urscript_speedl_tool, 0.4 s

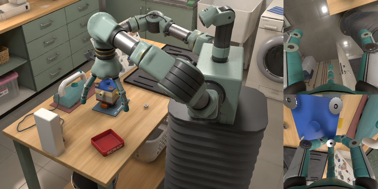R -203 898 1476, 0 100 0, -65 0 76, 20, tips 0 -17 147, 18 7 147, -14 9 145. L -108 584 828, 0 100 0, 28 0 96, 142, tips 0 82 147, 71 -41 147, -71 -41 147. Base. Camera 1060, 0 57 82, 100 0 0

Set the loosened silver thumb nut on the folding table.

speedl(in_tool([0.000, 0.000, -0.001, 0.00, 0.00, 0.00]), a=5) # right
rq_move(246) # right
set_thumb([0.000, 0.000, 0.000]) # right
set_index([0.004, 0.001, 0.003]) # right
set_middle([-0.006, 0.002, 0.005]) # right
speedl(in_tool([0.000, 0.000, 0.000, 0.00, 0.00, 0.00]), a=5) # left
rq_move(0) # left
set_thumb([0.000, 0.000, 0.000]) # left
set_index([0.000, 0.000, 0.000]) # left
set_middle([0.000, 0.000, 0.000]) # left
set_base([0.000, 0.000, 0.000])
